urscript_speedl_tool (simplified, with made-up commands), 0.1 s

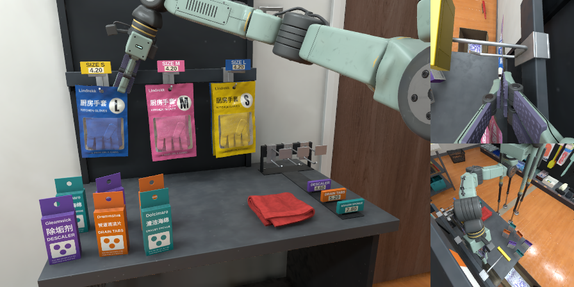R -251 53 811, -45 89 9, -24 -22 95, 1. Base. Camera 1056, 0 26 97, 100 2 0

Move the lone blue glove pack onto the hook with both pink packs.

speedl(in_tool([-0.002, -0.009, -0.003, 0.04, 0.03, 0.03]), a=5)
rq_move(255)
set_base([0.000, 0.000, 0.00])
